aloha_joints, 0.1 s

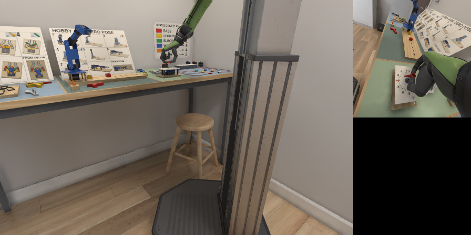R joints -56 75 81 26 68, 253 -498 873, 3 15 -99, 97 25 6, 3, tips 18 34 106, 19 58 108, 6 45 63, -10 43 56. Torso joints 827. Base. Camera 91 654 990, 9 -93 -37, -100 -10 0
[-0.973, 1.304, 1.411, 0.448, 1.180, 0.03, 0.018, 0.034, 0.106, 0.019, 0.058, 0.108, 0.006, 0.045, 0.063, -0.010, 0.043, 0.056, 0.827, 0.000, 0.000, 0.000]

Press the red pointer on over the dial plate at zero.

[-0.969, 1.287, 1.430, 0.400, 1.192, 0.00, 0.019, 0.040, 0.103, 0.020, 0.050, 0.104, 0.006, 0.045, 0.063, -0.010, 0.042, 0.056, 0.827, 0.000, 0.000, 0.000]
